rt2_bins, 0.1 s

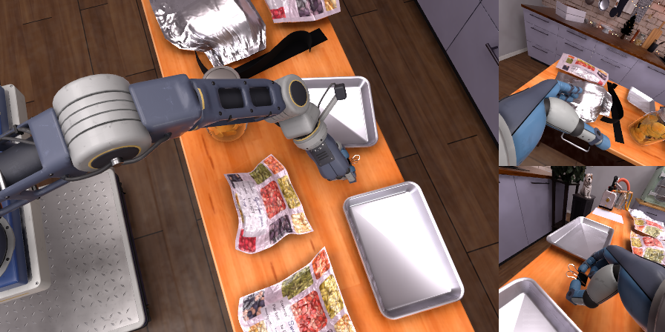R 926 -175 39, 57 -1 -82, -1 -100 0, 9, tips 14 21 90, 15 49 92, 6 36 57, -8 35 50. L 564 287 216, 46 -76 -46, -77 -60 22, 81, tips 13 10 103, 18 -89 104, 3 -89 105, -11 -90 102. Camera 651 -404 836, 10 34 -94, 95 -30 -1

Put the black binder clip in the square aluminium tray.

0 129 130 131 128 128 132 234 128 128 128 128 128 128 128 128 128 128 128 128 128 128 128 128 128 128 0 128 128 128 128 128 128 128 128 128 128 128 128
